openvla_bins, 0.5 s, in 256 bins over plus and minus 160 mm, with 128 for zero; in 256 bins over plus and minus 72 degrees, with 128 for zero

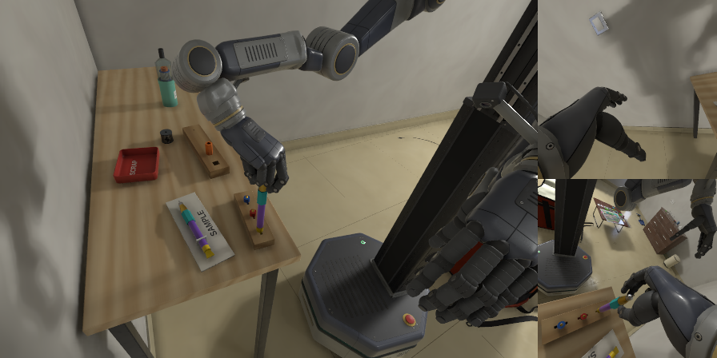R -12 5 550, -4 76 65, 92 28 -27, 24, tips 15 27 124, 24 66 125, 6 66 125, -10 40 66, -21 39 60. L 193 100 330, -41 69 59, 60 -28 75, 96, tips 15 12 123, 21 -106 124, 4 -106 125, -13 -107 122, -28 -104 102. Base. Camera 1323, 7 -75 -66

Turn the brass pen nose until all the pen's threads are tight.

128 129 128 128 128 128 40 128 131 128 127 125 128 128 124 128 128 128 128 128 128 128 128 128 128 128 128 128 255 128 128 128 128 128 128 128 128 128 128 128 128 128 128 128 128 128 128
